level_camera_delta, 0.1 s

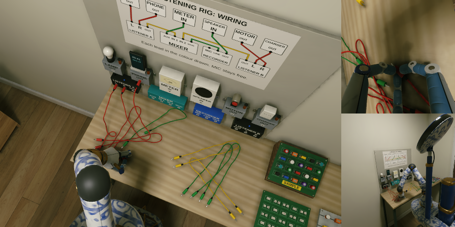R -187 1276 300, 52 83 21, -77 56 -30, 11, tips 0 -14 131, 13 5 132, -12 5 132. Base. Camera 1282, 1 93 38, 100 -1 0

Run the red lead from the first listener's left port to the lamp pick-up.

R501496501500500500489t500502499i493499497m506499497 B500500500
